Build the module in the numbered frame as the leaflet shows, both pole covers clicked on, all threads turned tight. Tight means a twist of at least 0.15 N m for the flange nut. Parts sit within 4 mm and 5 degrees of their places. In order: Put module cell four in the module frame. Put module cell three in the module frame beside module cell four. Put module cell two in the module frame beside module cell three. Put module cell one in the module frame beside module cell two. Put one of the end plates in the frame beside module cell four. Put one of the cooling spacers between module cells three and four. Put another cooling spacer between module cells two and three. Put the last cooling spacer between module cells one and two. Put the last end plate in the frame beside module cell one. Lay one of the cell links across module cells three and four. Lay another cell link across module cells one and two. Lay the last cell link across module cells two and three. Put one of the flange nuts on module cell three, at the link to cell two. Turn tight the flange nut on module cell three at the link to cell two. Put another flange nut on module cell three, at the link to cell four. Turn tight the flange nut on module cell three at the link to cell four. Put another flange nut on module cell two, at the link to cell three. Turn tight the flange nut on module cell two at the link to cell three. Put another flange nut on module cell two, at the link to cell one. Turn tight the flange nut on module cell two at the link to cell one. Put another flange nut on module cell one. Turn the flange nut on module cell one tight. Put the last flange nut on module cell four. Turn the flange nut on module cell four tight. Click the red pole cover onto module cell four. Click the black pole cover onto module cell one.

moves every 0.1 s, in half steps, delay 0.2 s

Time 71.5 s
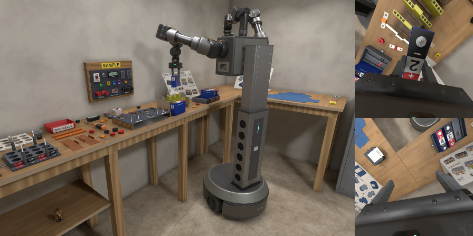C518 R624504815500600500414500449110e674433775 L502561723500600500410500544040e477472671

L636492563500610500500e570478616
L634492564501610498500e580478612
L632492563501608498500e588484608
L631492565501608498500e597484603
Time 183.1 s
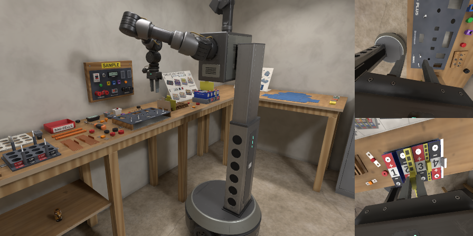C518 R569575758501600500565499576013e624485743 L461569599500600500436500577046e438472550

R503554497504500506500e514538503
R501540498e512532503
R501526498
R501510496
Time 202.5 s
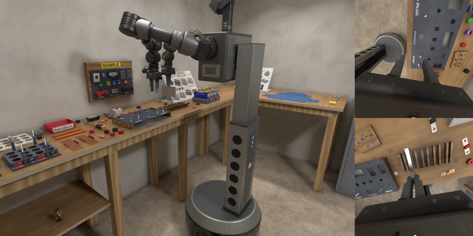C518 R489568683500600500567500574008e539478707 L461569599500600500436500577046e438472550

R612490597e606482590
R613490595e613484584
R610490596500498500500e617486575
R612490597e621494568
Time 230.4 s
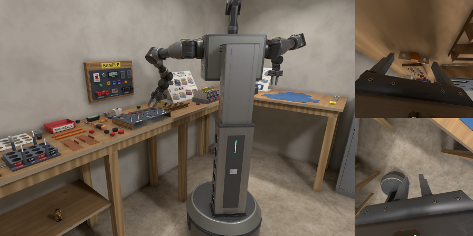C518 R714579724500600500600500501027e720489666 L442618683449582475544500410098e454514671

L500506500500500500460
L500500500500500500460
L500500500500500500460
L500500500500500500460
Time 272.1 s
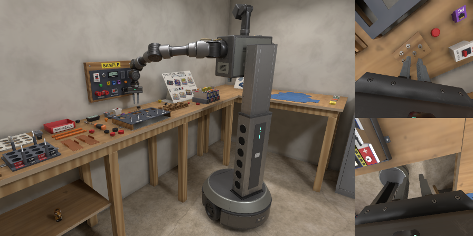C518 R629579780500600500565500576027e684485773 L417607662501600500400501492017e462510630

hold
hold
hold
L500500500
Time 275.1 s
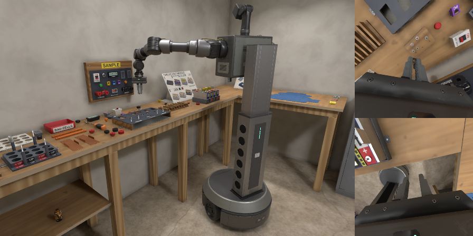C518 R629579780500600500565500576027e684485774 L431584672499600500400499501009e461496623

L624498584501504498500
L622500583
L624498584
L622500583501502498500e515484586
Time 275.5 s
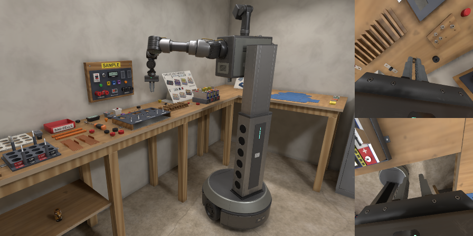C518 R629579780500600500565500576027e685485773 L453584687499600500400499503009e462495631

L622498583e521476592
L620496582500504500500e527480599
L623498581e534492604
L619498580e540496604
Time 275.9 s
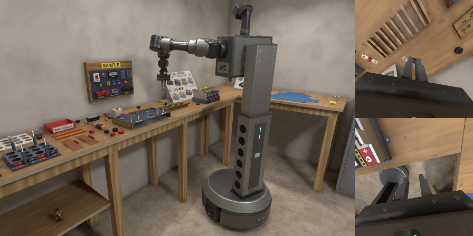C518 R629579780500600500565500576027e684485774 L477584703499600500400499504009e466491648

L618498582501502498500e548496605
L619496580501504498500
L621496581
L622496577500502500500e578484607
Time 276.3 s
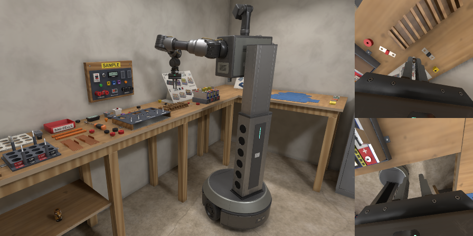C518 R629579780500600500565500576027e684485774 L500583719500600500400500506009e475491669

L623496575500502500500e588482604
L627496570500504500500e593486597
L629496565e591500586
L632498559e598506582
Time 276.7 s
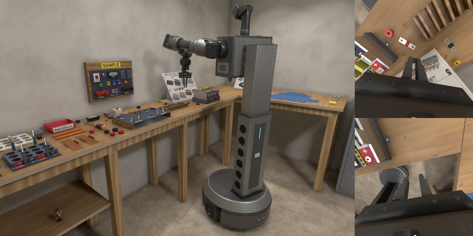C518 R629579780500600500565500576027e684485773 L523582733499600500400500508009e491489689

L631498555500502500500e600504572
L635496550501504498500e605504566
L639496547
R500498500 L639496545502504501500
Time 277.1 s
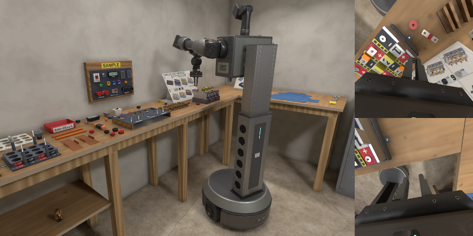C518 R629579780500600500565500576027e685485773 L552582745500600499400500510009e510489703

L636498542
L628504536
L614512533501502498500e614512528
L574532521e575520517
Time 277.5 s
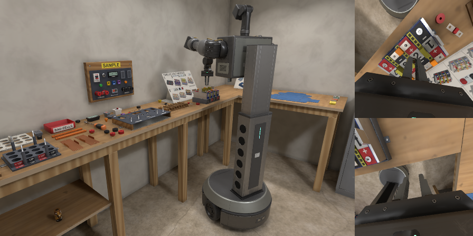C518 R629579780500600500565500576027e684485773 L575582752499600500401499511009e534492713

L530544510e538530509
L504536501
hold
L496502499
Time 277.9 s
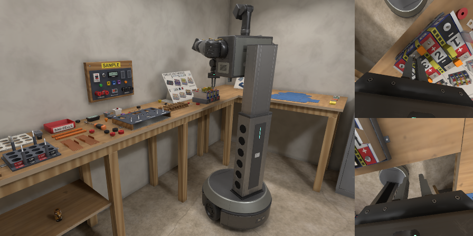C518 R629579780500600500565500576027e684485773 L585589755500600500401500512009e544496715

hold
hold
hold
hold
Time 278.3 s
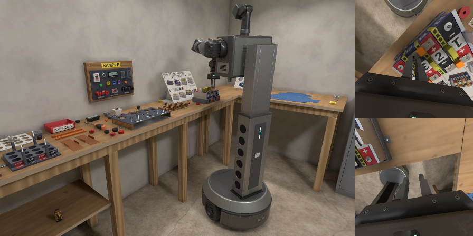C518 R629579780500600500565500576027e684485774 L584589755500600500401500512009e544496715

hold
hold
L500508500
L500514500
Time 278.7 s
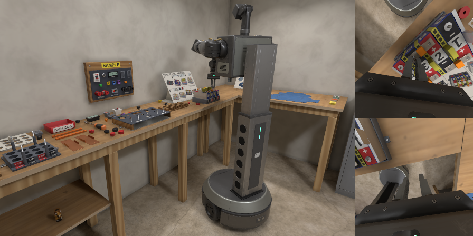C518 R629579780500600500565500576027e684485773 L584589755500600500401500512009e544496715

L498520499
L498518499
L498512499
hold
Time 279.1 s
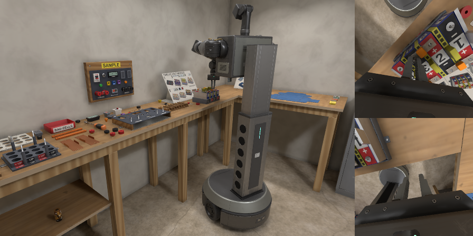C518 R629579780500600500565500576027e684485773 L584592755500600500401500512009e544499715

hold
L498502499500546500500
L498502499500594500500
L500502500500626500500e522466500
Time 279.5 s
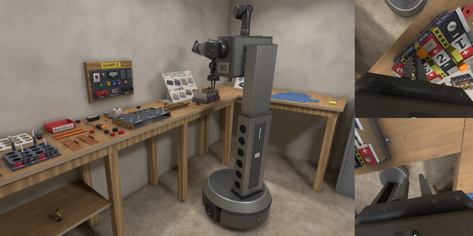C518 R629579780500600500565500576027e684485774 L584592755500600500402500519009e544499715

L498502499499628502500e515470500
L498502499499630502500e511486500
L498502499500628500500e500498500
L498502499500630500500e500500500
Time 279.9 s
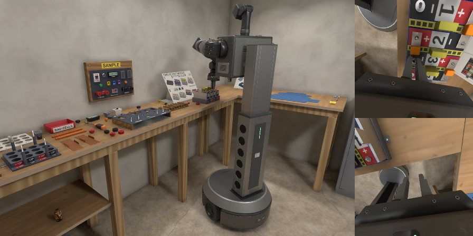C518 R629579780500600500565500576027e684485773 L584592755500600500448500586009e546494715

L498502499500628500500e500500500
L498502499500630500500e500500500
L498502499500628500500e500500500
L498502499500628500500e500500500
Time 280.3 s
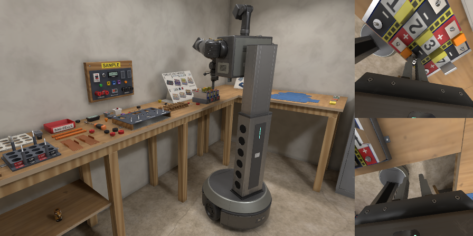C518 R629579780500600500565500576027e684485773 L584592755500600500540500592009e547494715

L498500499500628500500e500502500
L498500499500630500500e500500500
L498500499500630500500e500500500
L498500499500630500500e500500500
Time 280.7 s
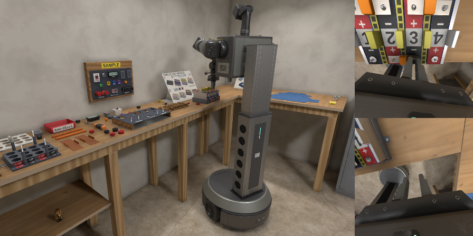C518 R629579780500600500565500576027e684485773 L584592755500600500591500541009e546494715

L498500499500628500500e500500500
L498500499500628500500e500500500
L498500499500628500500e500500500
L498500499498626499500e500500500
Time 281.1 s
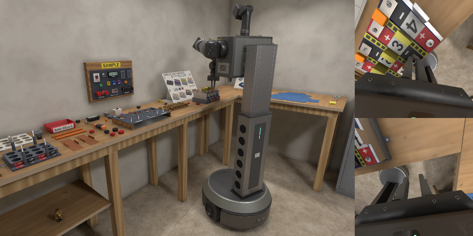C518 R629579780500600500565500576027e684485773 L584592755500600500586500448009e546493715

L498500499498622499500e500500500
L498500499500582500500
hold
L498500499500508500500
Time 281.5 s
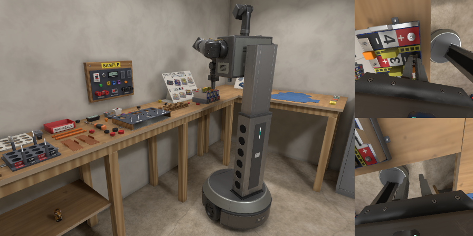C518 R629579780500600500565500576027e684485773 L584592755500600500535500406009e546493715

hold
hold
hold
L498500499499500502510
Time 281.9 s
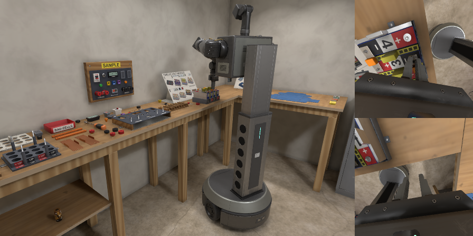C518 R629579780500600500565500576027e684485773 L584592755500600500534500406009e546493715

L498500499499500502505
hold
hold
hold
hold
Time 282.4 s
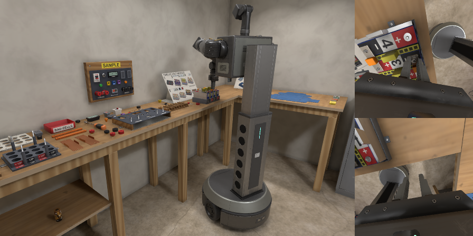C518 R629579780500600500565500576027e684485773 L584593755499600500534500406014e547493715

L500498500500472500500
L502496501500426500500
L500494500500384500500
L500492500500368500500
L498494499502366501500
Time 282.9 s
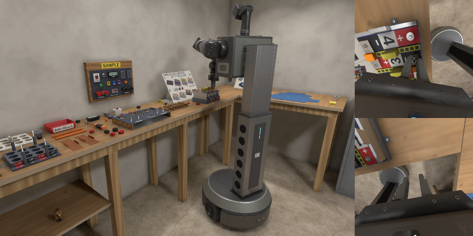C518 R629579780500600500565500576027e684485773 L584592755500600500568500427014e546496715

L501496498502366501500e489520500
L500498500500364500500e496504500
L500500500500364500500e500500500
L500500500500364500500e500498500
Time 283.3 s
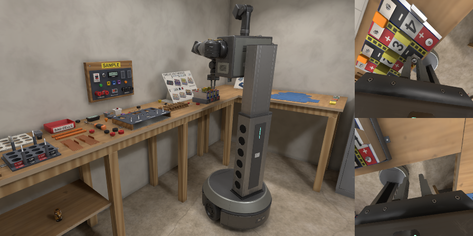C518 R629579780500600500565500576027e685485773 L584591755500600500600500507014e543500715

L501500498500366500500e500498500
L500498500500366500500e500496500
L500500500499364502500e504504501
L499502497499366502500e502502501
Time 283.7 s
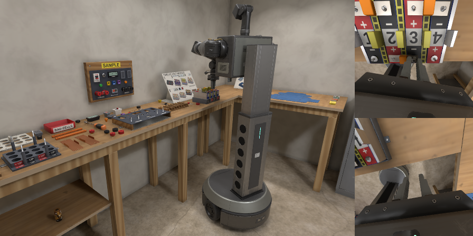C518 R629578780500600500565500576027e684485774 L584591755500600500557500582014e543499715

L500498500500364500500e500494500
L500502500500364500500e500498500
L500508500500364500500e499508502
L499512497500364500500e502512501
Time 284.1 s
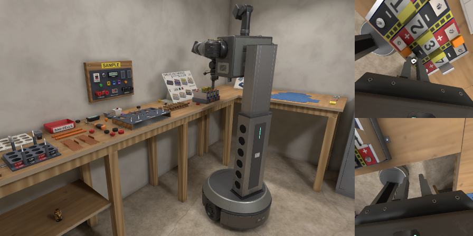C518 R629578780500600500565500576027e684484774 L584591755500600500472500596014e544499715

L499502502500364500500e498502499
L500502500500380500500e500500500
L501504498500412500500
L500496500500446500486
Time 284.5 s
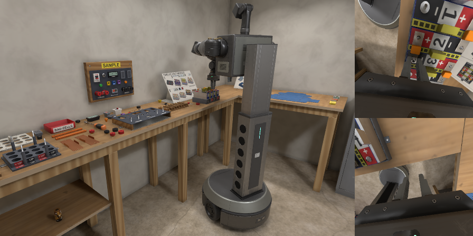C518 R629579780500600500565500576027e684485774 L584593755500600500409500541014e544501715

L498500499500474500500
hold
hold
hold
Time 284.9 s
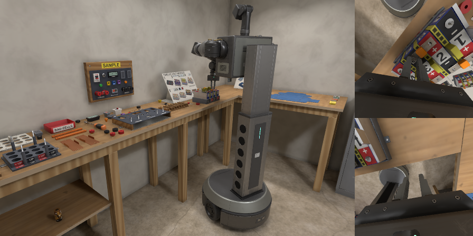C518 R629579780500600500565500576027e685485773 L584592755500600500401500517009e543502715

hold
L498500499500526500500
L498500499500570500500e509478499
Re498494499 L498500499500608500500
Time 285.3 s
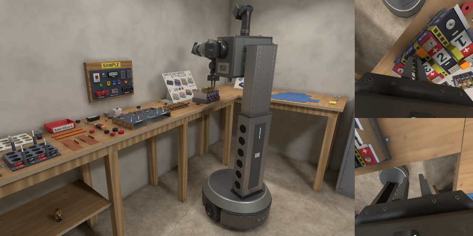C518 R629579780500600500565500576027e685485773 L584592755500600500402500521009e543502715

L498500499499626502500
L498500499499628502500
L498500499500626500500
L498500499500628500500e509482499
